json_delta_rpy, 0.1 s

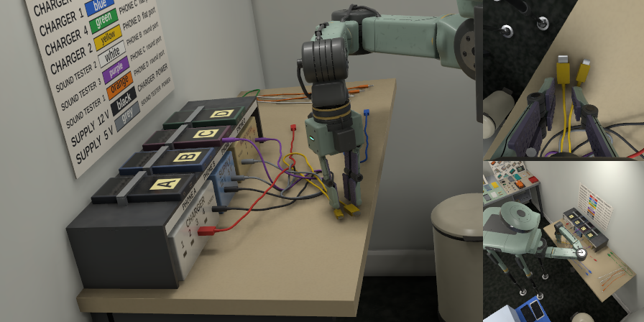R 334 276 823, 0 -1 -100, 19 98 -1, 23. Base. Camera -564 892 1360, 83 -40 -38, -49 -86 -17

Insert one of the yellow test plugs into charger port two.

{"arm": {"position": {"x": -5.9, "y": 1.0, "z": 0.1}}}
